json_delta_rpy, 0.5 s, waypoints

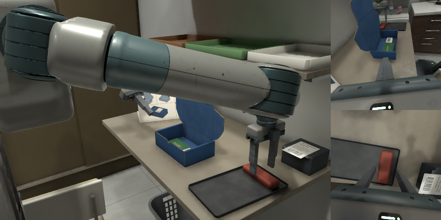R 698 -205 52, 0 0 -100, 100 -3 0, 74. L 524 330 126, 26 -78 -57, -95 -31 0, 0. Base. Camera 41 -753 581, 43 83 -35, 88 -48 -5

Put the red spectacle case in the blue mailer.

{"right": {"position": {"x": -1.1, "y": -2.3, "z": -25.4}, "rotation": {"roll": 0.2, "pitch": -0.3, "yaw": -0.5}}, "left": {"position": {"x": 0.2, "y": 0.0, "z": 0.0}}}
